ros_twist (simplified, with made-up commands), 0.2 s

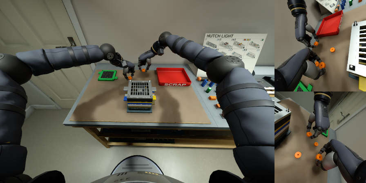R 672 -47 93, 0 1 -100, 19 98 1, 9, tips 15 31 124, 15 65 125, 6 45 63, -10 43 56, -21 42 51. L 606 50 79, 0 0 -100, -69 73 0, 9, tips 16 -30 124, 16 -64 125, 7 -45 63, -10 -42 56, -22 -42 51. Base. Head 0 48. Camera 129 0 466, 67 0 -74, 0 -100 0

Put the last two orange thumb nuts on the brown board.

right_twist: {linear: {x: 0.003, y: 0.003, z: -0.129}, angular: {x: -0.01, y: 0.00, z: -0.33}}
right_gripper: {position: 0.000}
right_thumb: {thumb_x: 0.000, thumb_y: -0.013, thumb_z: 0.005}
right_index: {index_x: 0.000, index_y: 0.008, index_z: 0.003}
right_middle: {middle_x: 0.000, middle_y: 0.000, middle_z: 0.000}
right_ring: {ring_x: 0.000, ring_y: 0.000, ring_z: 0.000}
right_little: {little_x: 0.000, little_y: 0.000, little_z: 0.000}
left_twist: {linear: {x: -0.001, y: -0.001, z: -0.099}, angular: {x: -0.01, y: 0.01, z: -0.70}}
left_gripper: {position: 0.000}
left_thumb: {thumb_x: 0.000, thumb_y: 0.000, thumb_z: 0.000}
left_index: {index_x: 0.000, index_y: 0.000, index_z: 0.000}
left_middle: {middle_x: 0.000, middle_y: 0.000, middle_z: 0.000}
left_ring: {ring_x: 0.000, ring_y: 0.000, ring_z: 0.000}
left_little: {little_x: 0.000, little_y: 0.000, little_z: 0.000}
cmd_vel: {linear: {x: 0.000, y: 0.000}, angular: {z: 0.00}}
head: {pan: 0.00, tilt: 0.00}
